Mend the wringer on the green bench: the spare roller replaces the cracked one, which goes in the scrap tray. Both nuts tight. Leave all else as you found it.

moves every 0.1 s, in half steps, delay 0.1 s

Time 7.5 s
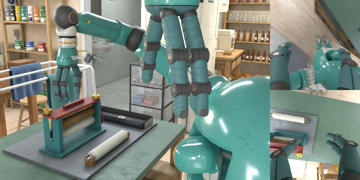C515 R450564470500600500468500405069t500451646i512538647m488538647e503525519 L511522338500600501473499596126t500575645i512426647m488426647e557500291

R513522617502536499500t500509500i500495500m500496500
R513522617502536499500t500511500
R510524616500536500500t500503499i500496499m500496499
R512522615500536500500t500513497i500488497m500488497
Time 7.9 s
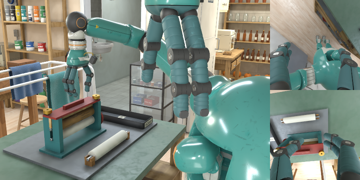C515 R453569495500600500444500417052t500462646i512531647m488531647e517529529 L511522338500600501473499596126t500575645i512426647m488426647e557500291

R512522615500536500500t500502500i500499500m500499500
R511522618502538499500t500511498i500494499m500494499
R512522615502536499500t500499501i500506501m500505501
R512524615501536502500m500504501
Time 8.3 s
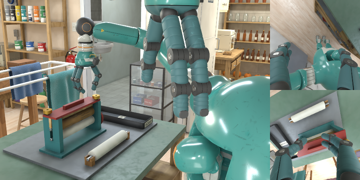C515 R455574520500600500423500436039t500470645i512525646m488526646e527531533 L511522338500600501473499596126t500575645i512426647m488426647e557500291

R511522613501536502500e518510508
R511520604500534500500
R510518591500528500500
R507514565502520499500
